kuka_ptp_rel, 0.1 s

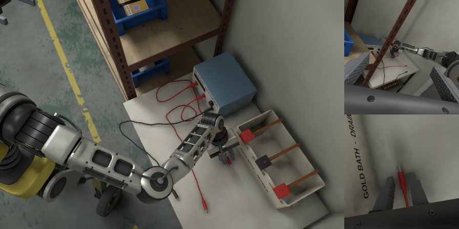R joints 2 70 -16 75 -137 79 132, 304 -664 22, -16 -48 -86, -75 63 -21, 26. L joints 23 37 0 132 -67 67 -10, 330 85 395, 8 -99 -7, -94 -9 32, 110. Torso joints 408. Base. Camera 5 -599 1027, 34 18 -92, 45 -89 -1

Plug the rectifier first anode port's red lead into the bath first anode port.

R: PTP_REL {A1 -0.16, A2 0.04, A3 0.04, A4 0.10, A5 0.03, A6 -0.05, A7 0.11}
R: GRIP(0.0)
